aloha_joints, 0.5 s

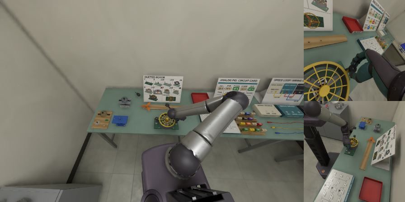R joints 59 75 47 122 51 -75 -34, 406 -171 117, 0 0 -100, 34 -94 0, 21, tips 13 27 124, 23 63 125, 6 63 124, -10 42 56, -22 42 51. Torso joints 883. Base. Head -10 52. Camera 15 140 942, 61 -11 -79, -17 -99 0
[1.035, 1.317, 0.820, 2.133, 0.892, -1.305, -0.589, 0.22, 0.013, 0.027, 0.124, 0.023, 0.063, 0.125, 0.006, 0.063, 0.124, -0.010, 0.042, 0.056, -0.022, 0.042, 0.051, 0.883, 0.000, 0.000, 0.000, -0.173, 0.907]

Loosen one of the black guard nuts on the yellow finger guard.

[1.325, 1.164, 0.649, 2.118, -0.046, -0.294, -1.187, 0.07, 0.018, 0.051, 0.116, 0.022, 0.050, 0.121, 0.006, 0.054, 0.121, -0.011, 0.042, 0.056, -0.022, 0.042, 0.051, 0.882, 0.000, 0.000, 0.000, -0.171, 0.905]
